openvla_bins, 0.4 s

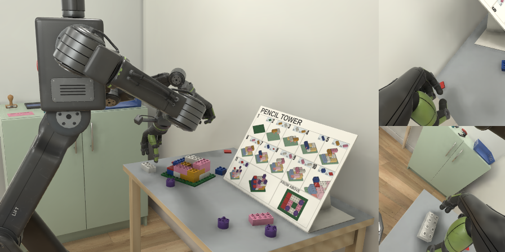R -148 112 1470, -3 97 26, -51 -24 83, 78, tips 15 0 124, 24 93 126, 6 94 125, -10 40 66, -21 39 60. L 54 -6 1605, -2 97 26, -99 2 -14, 2, tips 18 -35 107, 18 -60 108, 6 -43 74, -10 -40 66, -22 -39 60. Base. Camera 549, 3 -97 -26

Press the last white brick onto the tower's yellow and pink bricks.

125 129 128 128 122 126 206 128 128 128 128 128 128 128 128 128 128 128 128 128 128 128 128 128 128 128 128 128 4 128 128 128 128 128 128 128 128 128 128 128 128 128 128 128 128 128 128
